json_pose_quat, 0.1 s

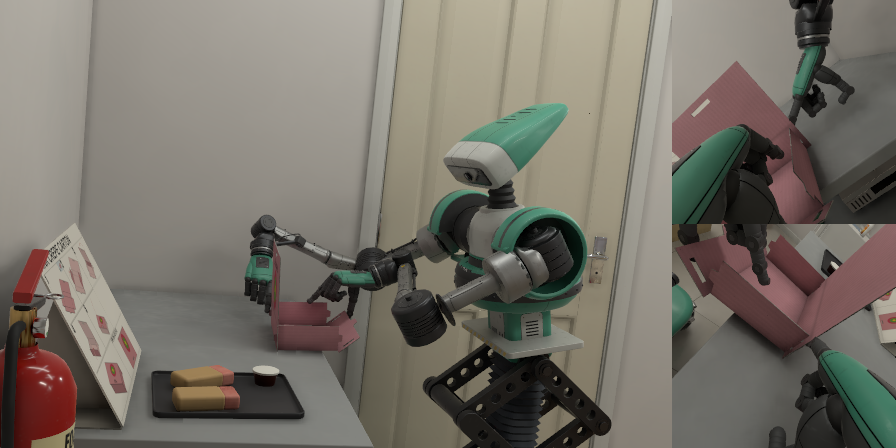R 562 -288 27, -1 -6 -100, 9 99 -6, 62, tips 16 17 107, 18 145 94, 6 43 75, -10 41 66, -22 39 60. L 420 -172 64, 45 -5 -89, -89 10 -45, 65, tips 15 11 122, 15 -94 127, 6 -43 74, -10 -40 66, -21 -39 60. Base. Camera 870 1698 498, -23 -97 -11, -97 22 10
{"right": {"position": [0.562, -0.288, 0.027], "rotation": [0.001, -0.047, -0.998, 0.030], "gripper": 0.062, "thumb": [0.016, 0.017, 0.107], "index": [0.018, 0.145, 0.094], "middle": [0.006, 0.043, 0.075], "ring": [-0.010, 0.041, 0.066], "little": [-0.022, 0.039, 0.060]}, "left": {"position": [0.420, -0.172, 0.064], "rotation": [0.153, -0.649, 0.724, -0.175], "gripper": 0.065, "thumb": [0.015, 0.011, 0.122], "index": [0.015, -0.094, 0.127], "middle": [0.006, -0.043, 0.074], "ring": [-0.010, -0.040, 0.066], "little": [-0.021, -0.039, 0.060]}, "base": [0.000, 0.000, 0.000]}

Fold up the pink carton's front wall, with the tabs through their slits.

{"right": {"rotation": [0.000, -0.044, -0.999, 0.030], "gripper": 0.060, "thumb": [0.017, 0.017, 0.107], "index": [0.029, 0.140, 0.101], "little": [-0.021, 0.039, 0.060]}, "left": {"position": [0.433, -0.172, 0.074], "gripper": 0.057, "thumb": [0.016, 0.002, 0.124], "index": [0.015, -0.098, 0.125]}}
